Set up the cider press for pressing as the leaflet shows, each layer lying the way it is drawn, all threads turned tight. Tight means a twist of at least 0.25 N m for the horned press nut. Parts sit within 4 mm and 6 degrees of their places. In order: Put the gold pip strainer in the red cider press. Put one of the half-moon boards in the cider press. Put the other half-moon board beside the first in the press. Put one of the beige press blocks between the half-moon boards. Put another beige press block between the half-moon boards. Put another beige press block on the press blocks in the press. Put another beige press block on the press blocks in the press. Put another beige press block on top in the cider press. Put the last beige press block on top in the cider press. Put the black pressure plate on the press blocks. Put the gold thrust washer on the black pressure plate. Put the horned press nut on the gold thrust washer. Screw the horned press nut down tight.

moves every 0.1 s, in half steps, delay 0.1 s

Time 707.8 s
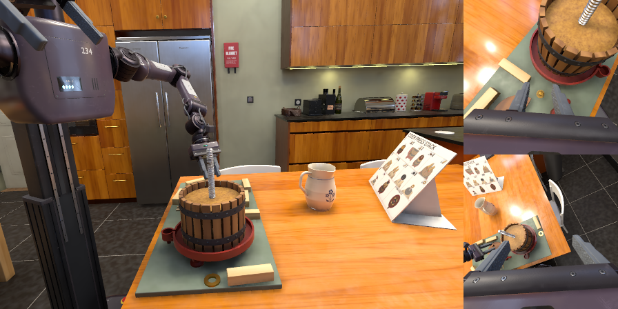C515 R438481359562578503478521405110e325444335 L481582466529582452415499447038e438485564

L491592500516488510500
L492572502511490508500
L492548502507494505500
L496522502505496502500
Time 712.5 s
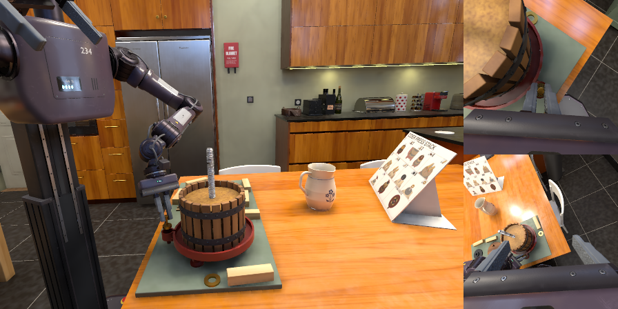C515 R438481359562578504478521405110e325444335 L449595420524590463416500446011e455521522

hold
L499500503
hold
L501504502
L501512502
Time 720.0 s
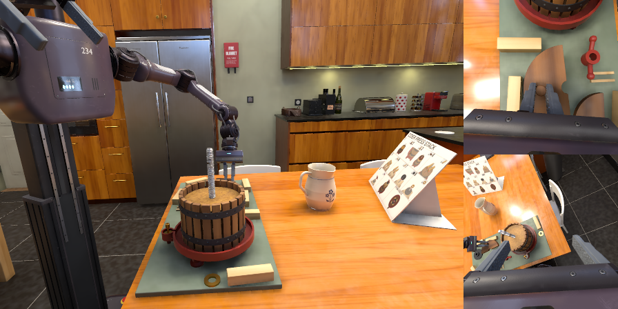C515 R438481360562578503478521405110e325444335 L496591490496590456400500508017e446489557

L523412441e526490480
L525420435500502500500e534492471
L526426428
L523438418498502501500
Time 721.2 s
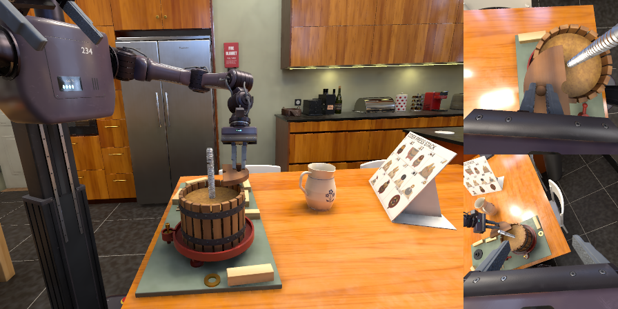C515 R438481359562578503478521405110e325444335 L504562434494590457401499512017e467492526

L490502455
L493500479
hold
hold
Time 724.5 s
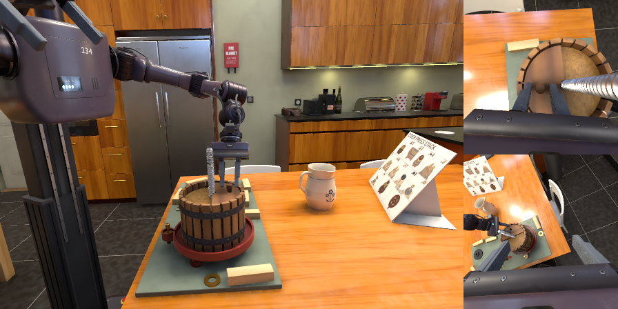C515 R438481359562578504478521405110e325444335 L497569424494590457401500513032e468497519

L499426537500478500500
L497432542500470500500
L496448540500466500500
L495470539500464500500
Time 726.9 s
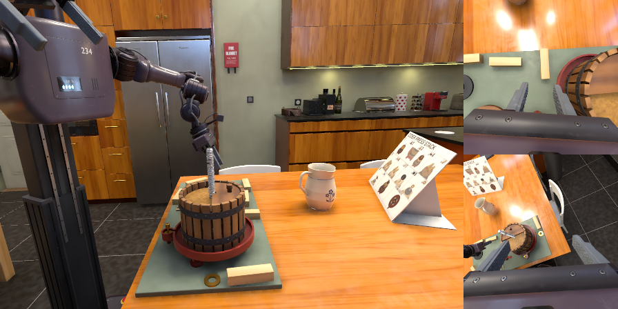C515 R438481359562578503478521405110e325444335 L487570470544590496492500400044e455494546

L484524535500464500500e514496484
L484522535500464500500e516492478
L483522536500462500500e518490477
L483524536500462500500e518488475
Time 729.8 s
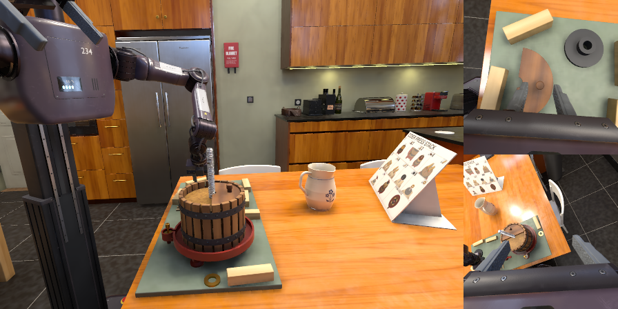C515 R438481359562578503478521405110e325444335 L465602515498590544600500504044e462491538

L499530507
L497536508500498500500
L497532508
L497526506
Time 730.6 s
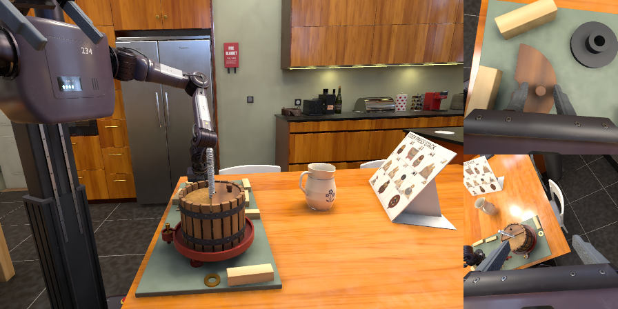C515 R438481359562578503478521405110e325444335 L465612517498590544600500505044e462495535

L498498501500500500460
L500498500500500500460
L500500500500500500460
hold
L498498501500500500469
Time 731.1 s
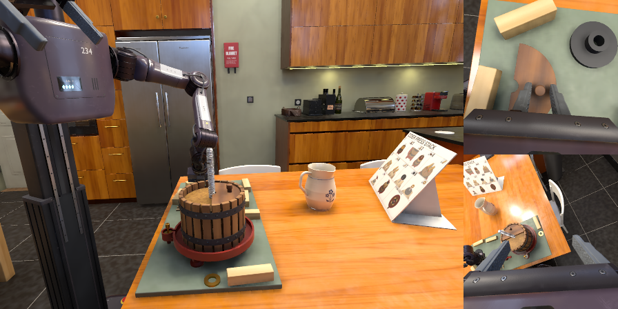C515 R438481359562578503478521405110e325444335 L465613517498590544600500505024e462495535

L498498501
L498494501
L498474501
L497448499499502498500
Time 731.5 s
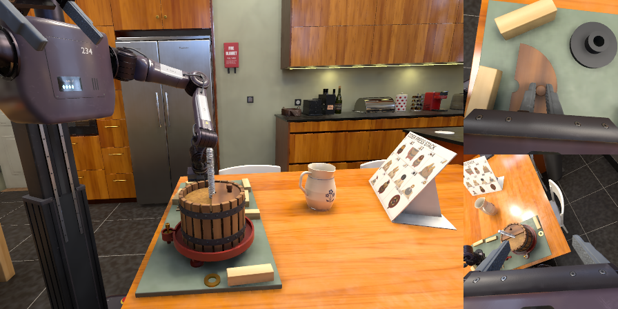C515 R438481359562578503478521405110e325444335 L465612517498590544600500505017e462495535

L497422495499508498500
L497410490500514500500
L498422483501524502500e503464505
L499440476501532502500e513466486
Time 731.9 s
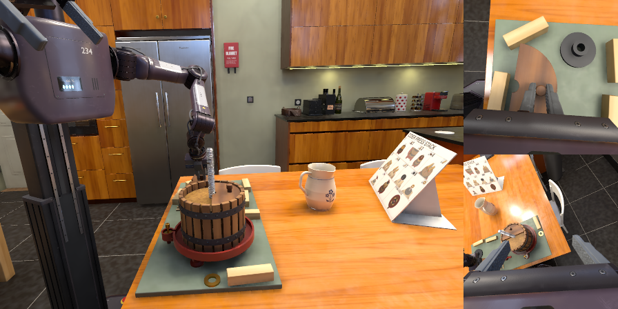C515 R438481360562578503478521405110e325444335 L465595515502590543600499497017e460488542

L499450471502536499500e518468479
L496454471502536499500e519468476
L494456471501536502500e515472481
L496458471500536500500e512474480
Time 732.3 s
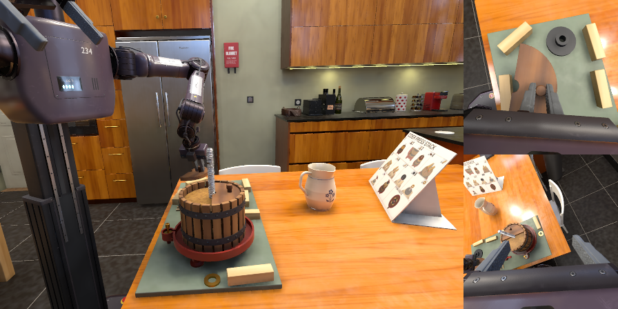C515 R438481359562578503478521405110e325444335 L464584508514590542595500469017e463480539

L493462470500536500500e517472476
L492468468500538500500e519470468
L493472465500536500500e519476463
L492474463500536500500e516476462
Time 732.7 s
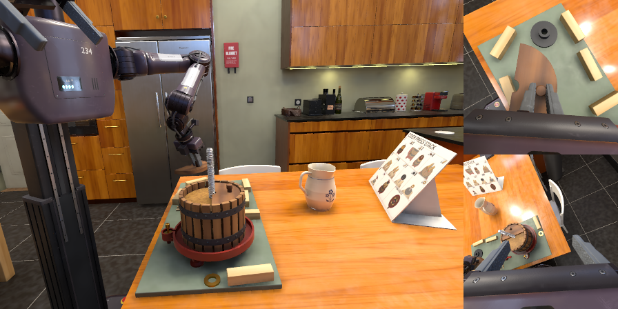C515 R438481359562578503478521405110e325444335 L463576501525590536583500444017e466474534

L490478463500536500500e518468452
L490480463500536500500e516468453
L490482463500536500500e514466452
L489482461500536500500e512468449
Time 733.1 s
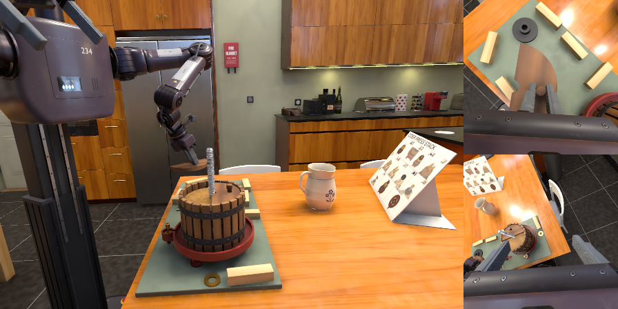C515 R438481359562578503478521405110e325444335 L461572493534590528564500423017e469468524

L489484461500536500500e508480460
L488486459500536500500
L486488460500536500500
L486488460500536500500
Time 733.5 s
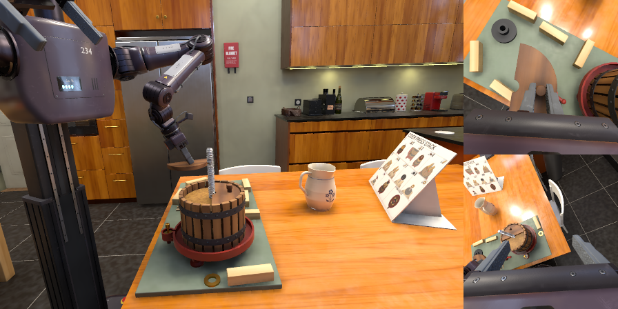C515 R438481359562578503478521405110e325444335 L459569484540590518540500408017e471463515

L485488458500538500500
L485490458500538500500
L485490458498536501500
L487490457498536501500
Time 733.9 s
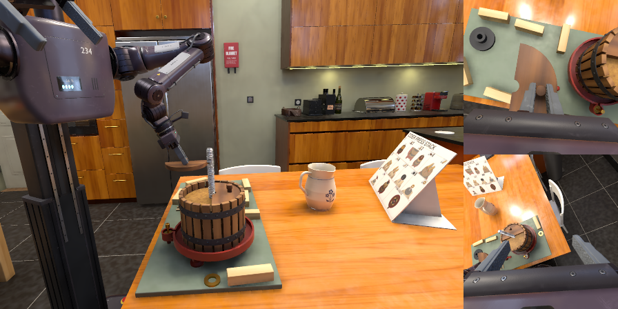C515 R438481359562578503478521405110e325444335 L456566474543590506512500401017e472462508

L488492459499536498500e502506499
L490492460499536498500e501518511
L492492459500536500500e499516525
L492492459500536500500e498504519
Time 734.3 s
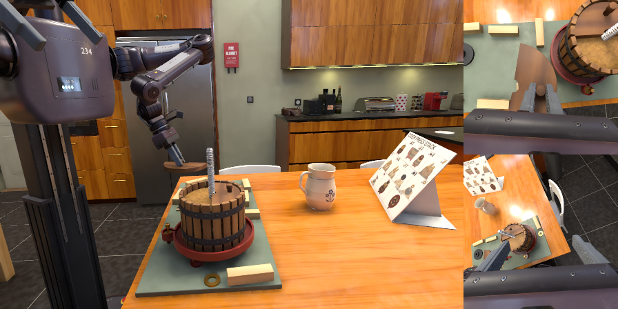C515 R438481359562578504478521405110e325444335 L454565464543590493484500401017e473464508

L494494458500536500500e497504524
L497494459498536501500e496512536
L499494460498536501500e493506539
L501494459499538498500
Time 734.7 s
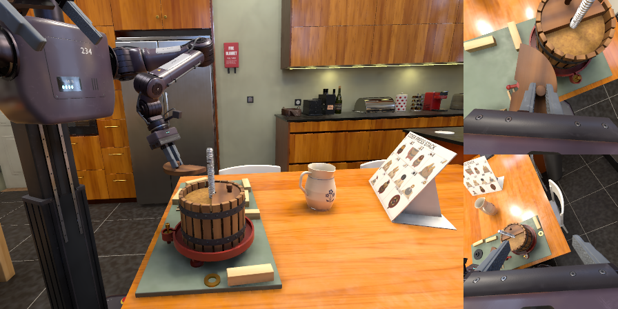C515 R438481359562578504478521405110e325444335 L453564455539590482458500409017e472466513

L503494458499538498500
L504494460498536501500
L507494461498536501500
L508496460500538500500
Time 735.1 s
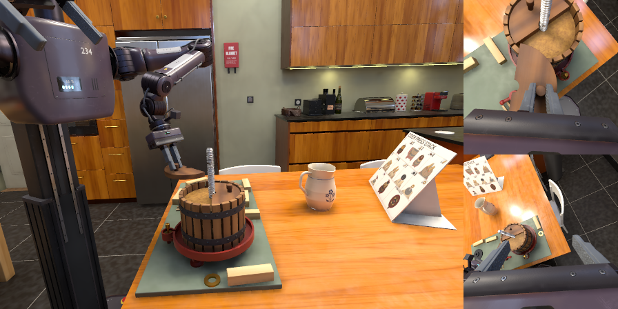C515 R438481359562578504478521405110e325444335 L454563445533590471434500425017e471466519

L511498460500538500500
L513498460500536500500
L516498460500536500500e500496500
L518498461500538500500e501492493
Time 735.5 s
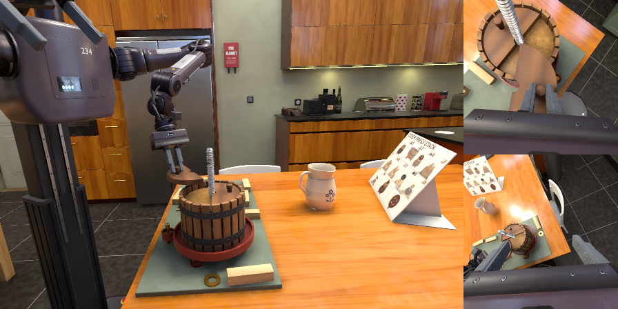C515 R438481359562578503478521405110e325444335 L457563436523590463416500446017e470466522

L521498462499538498500
L521498462497536499500
L524498463498534501500
L523500466500532500500
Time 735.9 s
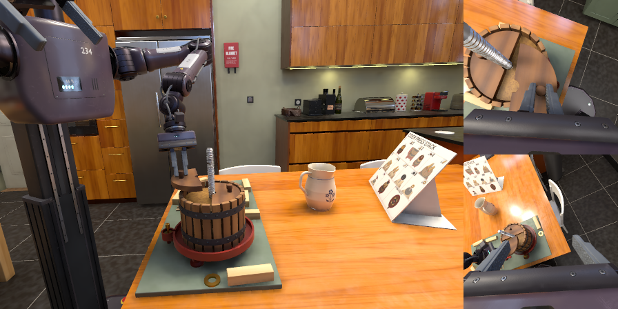C515 R438481359562578503478521405110e325444335 L462563427512590458404500472017e470465521

L518500475499526498500
L512498485499518498500
L503498494
L500496500500502500500
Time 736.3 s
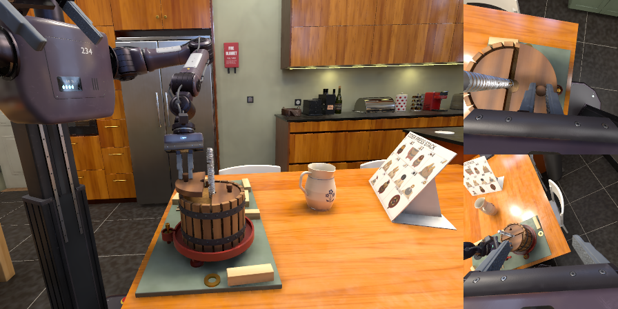C515 R438481359562578503478521405110e325444335 L466563421505590456401500489017e471465518

hold
hold
L513506504
L527512504
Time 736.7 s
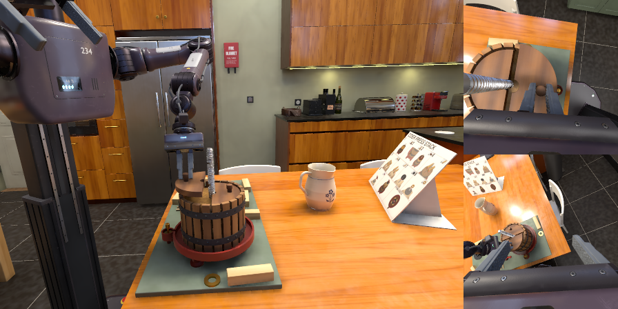C515 R438481359562578504478521405110e325444335 L466563421504590456401500490017e471464517

L524516503
L513518502
L504520503
L499522503499500498500
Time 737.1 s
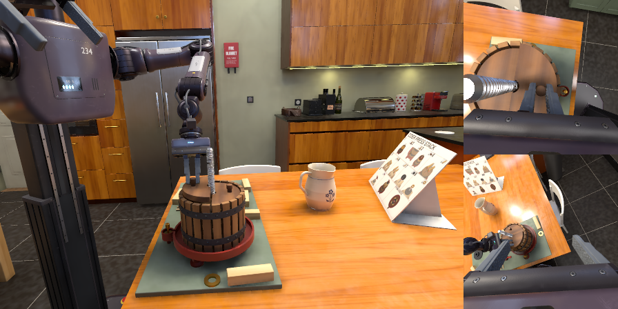C515 R438481359562578503478521405110e325444335 L471567421504590456401500490017e471466517

L497524504
L499524503e503526496
L498514501e502524499
Le501514502
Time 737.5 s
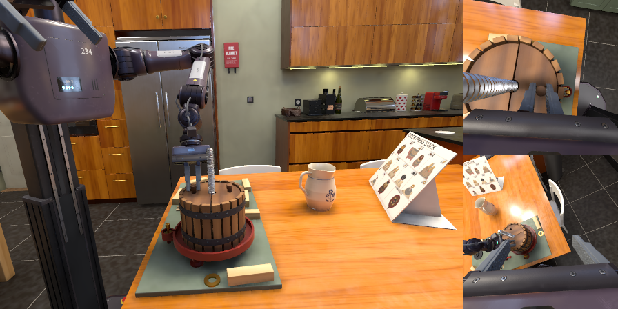C515 R438481359562578504478521405110e325444335 L471573421505590456401500490017e472471516

L499498503
hold
hold
hold
L499498503500500500515
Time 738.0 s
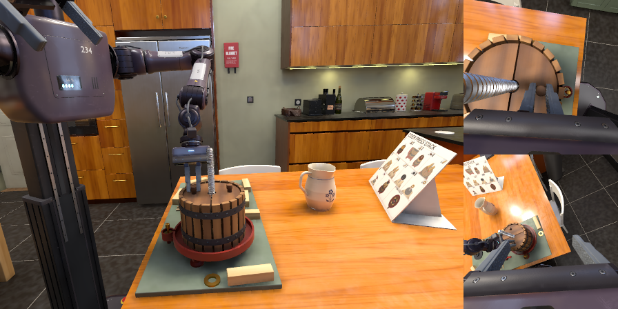C515 R438481359562578504478521405110e325444335 L471573421505590456401500490017e472472517

hold
hold
hold
hold
hold
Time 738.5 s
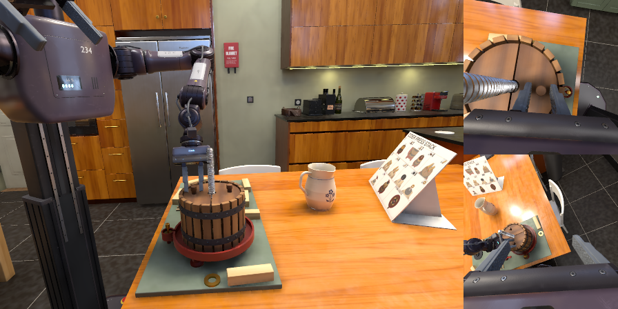C515 R438481359562578504478521405110e325444335 L471573421505590456401500490032e472472517

L498486505
L498462513
L499442523500494500515
L501430540500482500500
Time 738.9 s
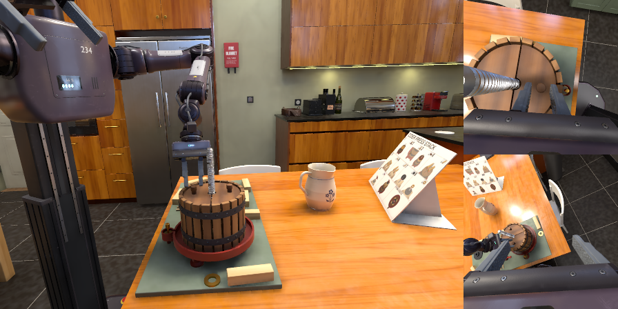C515 R438481359562578504478521405110e325444335 L471568423505590456401500489032e471470519

L506438551500472500500
L511460555500466500500
L513486556498462501500e478496541
L519506558497462499500
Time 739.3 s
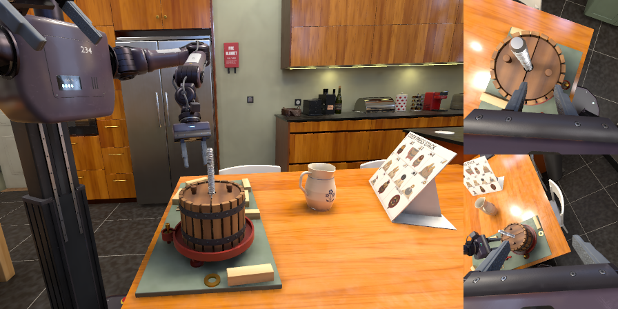C515 R438481359562578504479521405110e325444335 L473557434515590458406500467047e467466531

L520518560499462498500
L521526561500462500500
L520534560500462500500
L521538557499462498500
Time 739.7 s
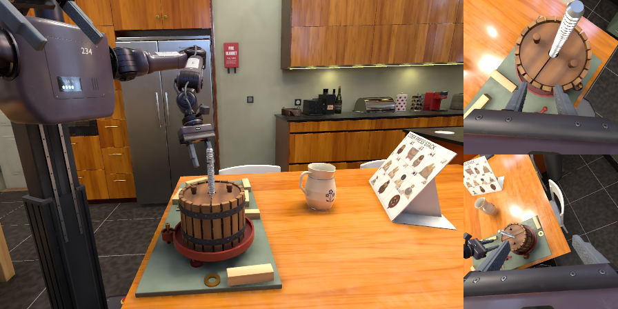C515 R438481359562578504478521405110e325444335 L478561447526589463419500441047e461468541

L522540552499462498500e489532522
L525546543500462500500
L527550535499462498500
L528554528499464498500
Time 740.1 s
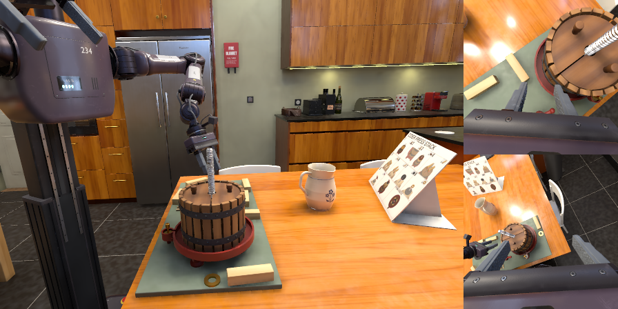C515 R438481359562578503478521405110e325444335 L483571457536589472440500420047e459474545

L530556523499464498500
L530558518501462497500
L530560514501462497500
L531564508500462500500e530532444
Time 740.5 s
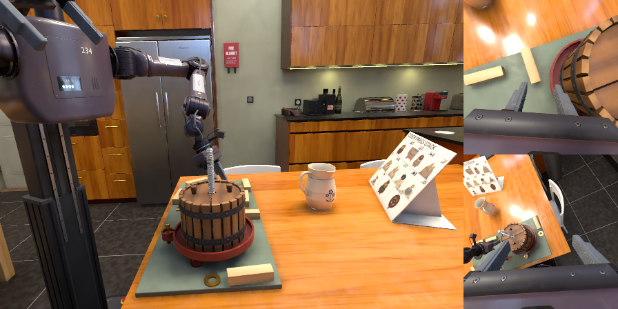C515 R438481359562578503478521405110e325444335 L490584462544588484465500406047e462480540

L532564506500462500500e527536439
L530562502499464498500e520542442
L525554501499470498500e514538450
L517540502499478498500
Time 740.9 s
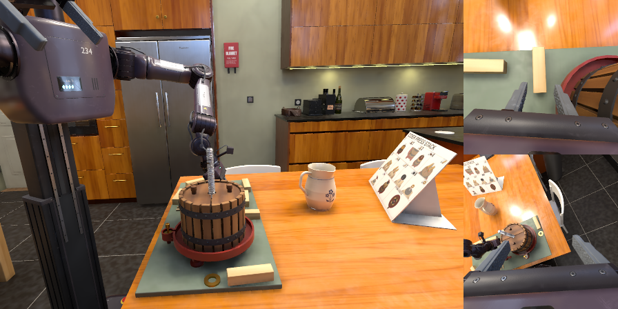C515 R438481359562578503478521405110e325444335 L498599462547588496493500400047e468488527

L510522502500486500500
L503508501
L498500501
hold
